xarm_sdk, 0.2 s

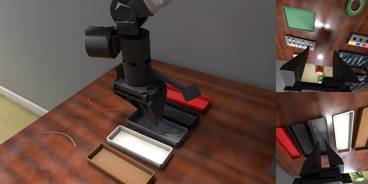R 332 -206 41, 1 -2 -100, 8 100 -2, 18. L 396 296 141, 5 -2 -100, 10 100 -1, 75. Camera 122 161 415, 47 -67 -58, -85 -52 -8
right.set_servo_cartesian([331.9, -206.3, 40.9, -179.1, 0.4, 175.4])
right.set_gripper_position(204)
left.set_servo_cartesian([395.7, 295.8, 140.9, -179.2, 2.7, 174.5])
left.set_gripper_position(850)

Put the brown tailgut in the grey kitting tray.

right.set_servo_cartesian([329.3, -207.1, 71.1, -179.5, 1.4, 175.4])
right.set_gripper_position(474)
